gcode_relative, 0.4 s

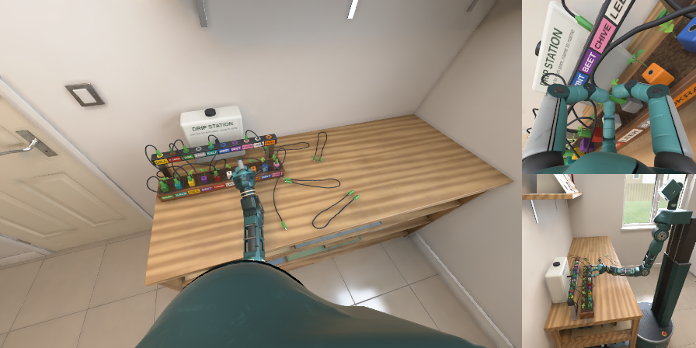R 653 -57 113, 98 2 -21, -20 -5 -98, 8, tips 0 -9 133, 12 7 141, -12 7 141. Base. Camera 105 -19 708, 62 -15 -77, -24 -97 0

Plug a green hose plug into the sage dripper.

G91 G1 X0.2 Y-0.3 Z0.4 A0.0 B0.0 C0.0 S25.4
M100 (thumb) 0.0 -20.1 8.0
M100 (index) 25.3 14.7 13.3
M100 (middle) -24.4 13.7 13.9
